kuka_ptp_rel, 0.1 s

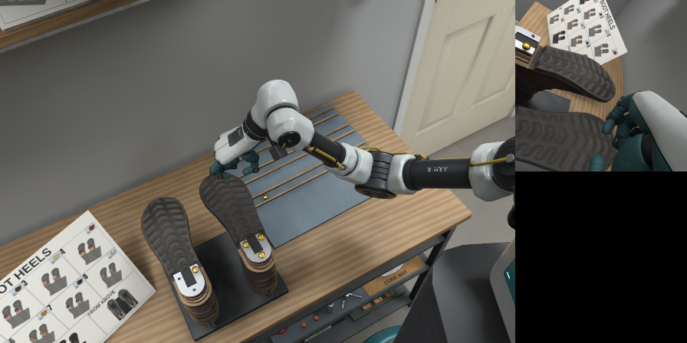R joints 38 29 106 34 -104 3, 535 -349 1104, 0 0 -100, 99 14 0, 15, tips 17 26 106, 18 68 108, 6 43 74, -10 41 65, -22 39 59. Torso joints 401. Base. Camera 441 268 1956, 4 -59 -81, -100 3 -7

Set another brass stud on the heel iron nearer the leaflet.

PTP_REL {A1 -3.33, A2 6.47, A3 -1.02, A4 6.61, A5 5.19, A6 -1.38}
GRIP(13.5)
SET_thumb({thumb_x 0.0, thumb_y 1.1, thumb_z 0.0})
